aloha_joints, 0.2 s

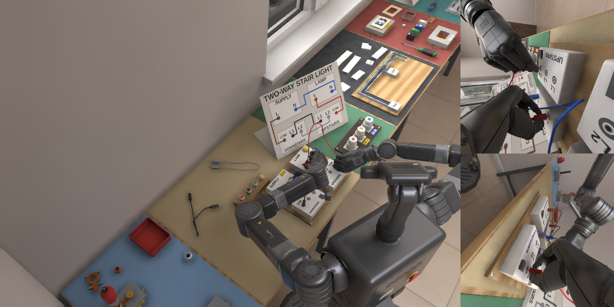R joints 41 82 -58 119 108 -25 -102, 433 -269 66, 73 9 -68, -13 99 -2, 2, tips 15 33 125, 16 56 126, 7 45 63, -10 43 56, -22 42 50. L joints 73 4 -90 94 18 -57 7, 497 -170 68, 73 7 -68, -12 99 -3, 1, tips 13 -34 124, 16 -56 125, 6 -45 64, -10 -42 57, -22 -41 52. Torso joints 273. Base. Camera -217 588 1379, 55 -30 -78, -51 -86 -3
[1.266, 0.067, -1.567, 1.634, 0.319, -0.999, 0.119, 0.01, 0.013, -0.034, 0.124, 0.016, -0.056, 0.125, 0.006, -0.045, 0.064, -0.010, -0.042, 0.057, -0.022, -0.041, 0.052, 0.711, 1.439, -1.004, 2.084, 1.892, -0.430, -1.781, 0.02, 0.015, 0.033, 0.125, 0.016, 0.056, 0.126, 0.007, 0.045, 0.063, -0.010, 0.043, 0.056, -0.022, 0.042, 0.050, 0.273, 0.000, 0.000, 0.000]

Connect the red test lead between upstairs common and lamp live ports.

[1.329, 0.072, -1.505, 1.539, 0.707, -0.942, 0.006, 0.09, 0.015, -0.029, 0.124, 0.015, -0.065, 0.125, 0.006, -0.044, 0.074, -0.010, -0.041, 0.062, -0.022, -0.040, 0.056, 0.850, 1.338, -0.984, 1.987, 1.838, -0.773, -1.519, 0.03, 0.015, 0.033, 0.124, 0.016, 0.058, 0.126, 0.007, 0.045, 0.063, -0.010, 0.043, 0.055, -0.022, 0.042, 0.051, 0.274, 0.000, 0.000, 0.000]
